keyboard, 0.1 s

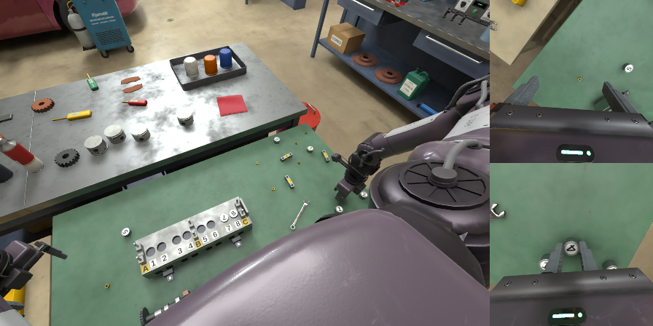R 367 763 403, 0 100 0, 76 0 65, 26. L -498 608 90, 0 100 0, 41 0 91, 110. Base. Head -36 54. Camera 790, 0 81 59, 100 0 0

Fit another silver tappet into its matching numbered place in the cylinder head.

R> a1 r8 s1 x26
